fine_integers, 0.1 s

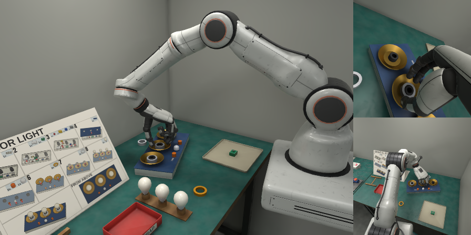R 653 -132 68, 1 -1 -100, -62 -78 0, 47, tips 21 33 176, 34 101 178, 9 100 178, -14 57 94, -30 56 84. Base. Camera 151 775 594, 39 -84 -37, -91 -41 -1
65334,-13173,6805,29607,-10299,222,4656,2093,3272,17644,3351,10101,17803,868,10014,17761,-1427,5691,9385,-3025,5554,8431,0,0,0

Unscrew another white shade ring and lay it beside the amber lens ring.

65137,-13207,6615,26767,-16361,-1,4757,2115,3223,17636,3369,10250,17805,868,10072,17769,-1434,5725,9362,-3010,5594,8396,-13,-3,-2
